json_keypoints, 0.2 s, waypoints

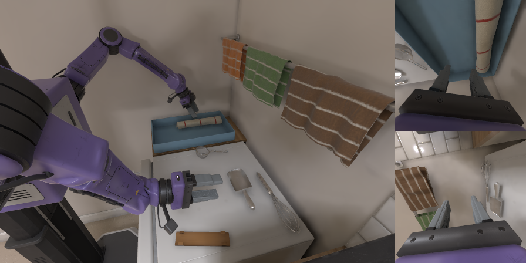R 540 -223 229, 99 1 -16, -16 0 -99, 50. L 604 362 147, 44 -4 -90, 36 92 13, 47. Base. Camera 430 -536 644, 16 81 -57, 98 -22 -2
{"right": {"points": [421.7, -224.3, 248.0, 545.8, -223.3, 263.2, 534.5, -223.6, 194.3]}, "left": {"points": [552.1, 367.4, 254.5, 616.4, 393.0, 150.9, 592.4, 331.4, 142.3]}, "base": [0.0, 0.0, 0.000]}

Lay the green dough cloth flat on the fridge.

{"right": {"points": [457.2, -206.3, 256.6, 581.1, -205.1, 268.7, 569.6, -205.2, 202.9]}, "left": {"points": [560.4, 297.0, 266.8, 634.3, 332.6, 173.7, 603.8, 281.6, 151.5]}, "base": [-0.1, 0.0, -0.001]}
